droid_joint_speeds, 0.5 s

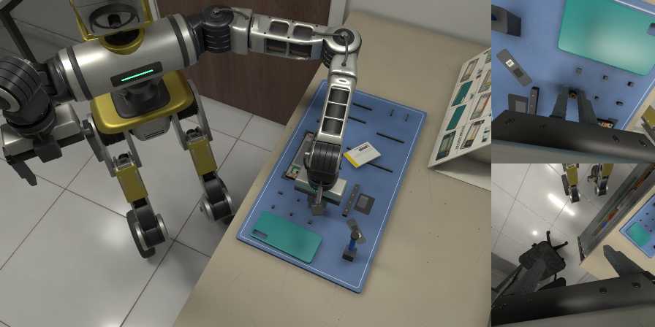R joints 155 36 -120 95 -41 101 -131, 359 -183 381, 0 0 -100, 0 100 0, 110. L joints 86 57 -96 96 -93 82 -9, 461 298 33, 0 0 -100, -75 -66 0, 19. Torso joints 344. Base. Camera 910 -45 1059, -52 19 -83, 40 92 -4

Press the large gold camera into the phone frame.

[0.00, 0.00, 0.00, 0.00, 0.00, 0.00, 0.00, 0.00, 0.00, 0.00, 0.00, 0.00, 0.00, 0.00, 0.00, 0.92, 0.000, 0.000, 0.000, 0.000]
